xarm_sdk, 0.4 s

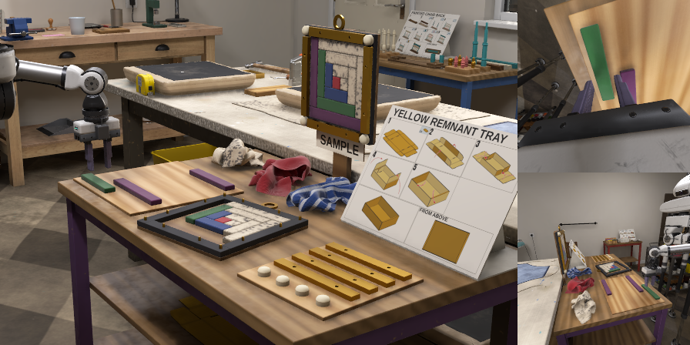R 574 200 67, 1 -1 -100, 100 0 1, 38. Base. Camera -234 -1726 642, 54 79 -28, 83 -57 0
arm.set_servo_cartesian([574.1, 199.6, 67.2, 179.5, 0.5, 89.9])
arm.set_gripper_position(290)
base.move(0.0, 0.0, 0.0)

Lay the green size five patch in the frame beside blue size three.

arm.set_servo_cartesian([570.3, 197.3, 51.0, 179.4, -0.2, 89.9])
